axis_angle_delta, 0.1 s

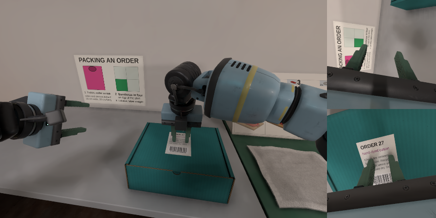R 650 -56 109, 22 -4 -97, -16 -99 0, 30. L 617 230 201, 86 -31 -40, -37 14 -92, 60. Base. Head 0 24. Camera 251 0 390, 91 0 -41, 0 -100 0

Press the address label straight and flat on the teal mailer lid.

right position: 0.0 0.0 -0.2; rotation: -0.60 0.76 0.25 0.1
left position: 0.1 0.1 0.0
base: 0.0 0.0 0.0
